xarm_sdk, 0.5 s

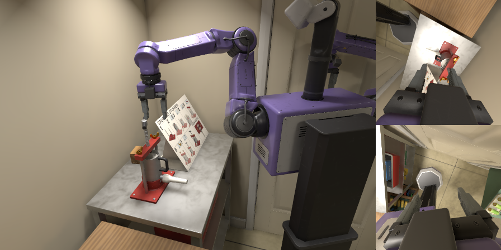R 300 -221 378, 0 0 -100, 0 -100 0, 94. L 149 536 397, 0 0 -100, 22 98 0, 56. Base. Camera -633 513 722, 89 -10 -43, -14 -99 -6
right.set_servo_cartesian([300.1, -220.8, 378.1, -179.9, -0.1, 0.1])
right.set_gripper_position(850)
left.set_servo_cartesian([148.7, 536.3, 396.7, 179.7, 0.1, 167.3])
left.set_gripper_position(506)
base.move(0.0, 0.0, 0.0)

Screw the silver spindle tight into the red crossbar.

finish()
